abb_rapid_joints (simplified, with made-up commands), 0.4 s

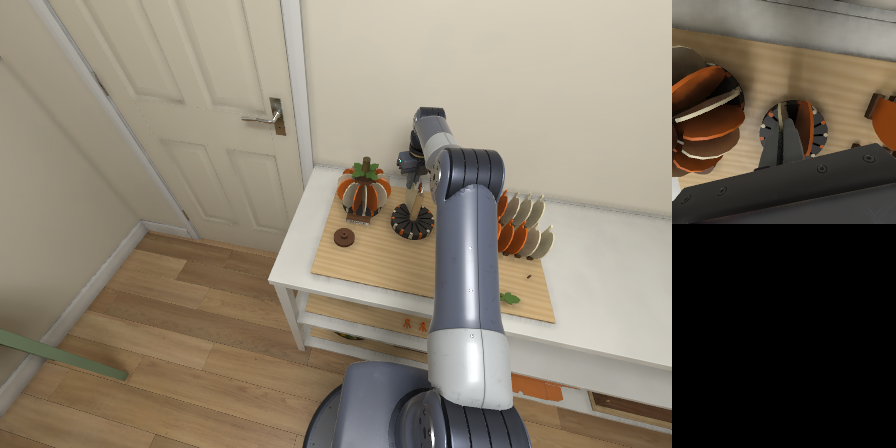R joints -7 72 30 0 78 163, 714 82 946, -1 0 -100, 42 -91 0, 3. Torso joints 570. Base. Camera 16 171 1588, 60 14 -79, 22 -97 0
MoveAbsJ [-7.1,71.6,30.2,-0.1,78.4,162.6], v10, fine, tool0;
g_MoveTo 3.4;
Set_torso [569.9];
Set_base [0.0,0.0,0.0];

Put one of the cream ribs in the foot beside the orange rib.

MoveAbsJ [-7.1,72.1,30.2,0.0,77.9,162.5], v20, fine, tool0;
g_MoveTo 0.4;
